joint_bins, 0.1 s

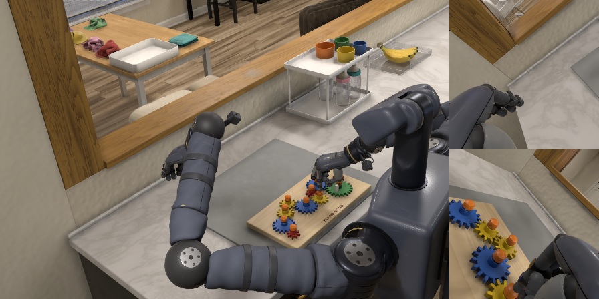R joints 73 97 -90 141 -130 29 -145, 402 -265 77, 24 13 -96, 84 47 28, 0, tips 21 44 80, 17 48 125, 6 43 75, -10 40 67, -22 39 60. L joints 104 42 -68 103 78 -96 51, 538 160 321, 1 0 -100, -99 13 -1, 96, tips 15 12 123, 21 -106 124, 4 -106 125, -13 -107 122, -28 -104 102. Torso joints 717. Base. Camera -274 998 1109, 55 -66 -52, -80 -59 -10

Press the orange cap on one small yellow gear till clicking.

127 127 126 127 124 127 131 0 128 128 128 128 128 128 128 128 128 128 128 128 128 128 128 128 128 128 127 128 128 128 255 128 128 128 128 128 128 128 128 128 128 128 128 128 128 128 128 128 128 128
